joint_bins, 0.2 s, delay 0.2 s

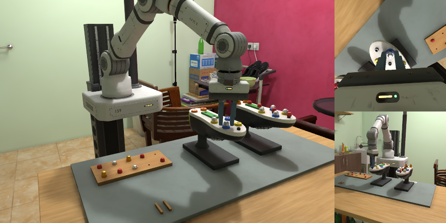R joints -9 46 74 0 60 -132, 705 106 184, -1 0 -100, -63 -77 0, 22. Torso joints 541. Base. Camera 1236 -423 445, -82 49 -30, 52 85 -2

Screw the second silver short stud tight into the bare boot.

128 128 128 128 128 128 0 128 128 128 128
